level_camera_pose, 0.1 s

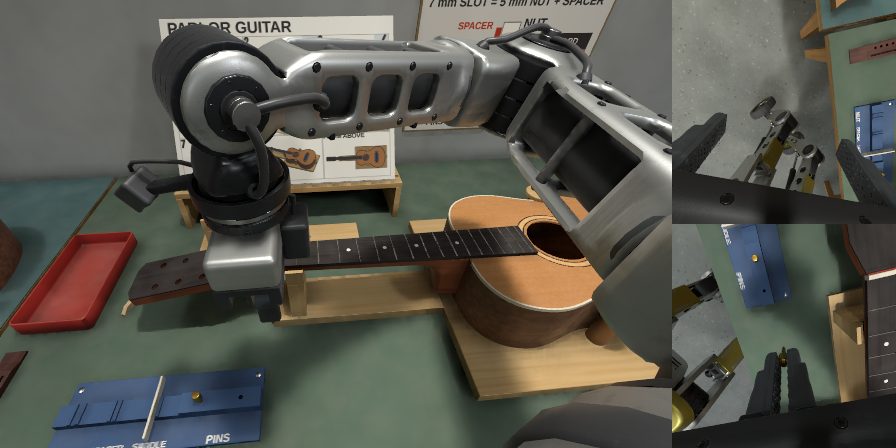R -66 275 195, 1 100 0, -9 0 100, 8. L -399 247 -50, 1 100 0, 34 0 94, 110. Base. Head -30 41. Camera 1280, 0 66 75, 100 0 0
R483569299501600500491500600008 L400562238501600500534500594110 B500500500 E500500

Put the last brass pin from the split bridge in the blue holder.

R474580294500600500491500600000
